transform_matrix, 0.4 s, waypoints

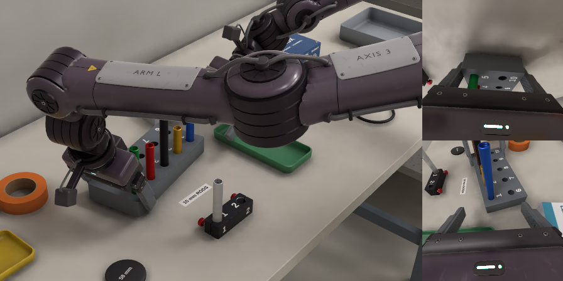R 579 202 50, 0 84 -54, 100 0 0, 110. L 570 425 22, 9 -43 -90, 98 21 0, 100. Camera -100 997 728, 53 -63 -57, -76 -65 2
right matrix: 0.000 1.000 0.004 0.579 0.537 -0.003 0.844 0.202 0.844 0.002 -0.537 0.050; gripper: 0.110
left matrix: -0.189 0.978 0.091 0.570 0.878 0.210 -0.430 0.425 -0.440 -0.001 -0.898 0.022; gripper: 0.100

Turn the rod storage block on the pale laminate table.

right matrix: -0.001 1.000 0.003 0.578 0.536 -0.002 0.844 0.202 0.844 0.003 -0.536 0.050
left matrix: -0.075 0.996 0.039 0.576 0.891 0.084 -0.446 0.428 -0.448 0.002 -0.894 0.021; gripper: 0.090
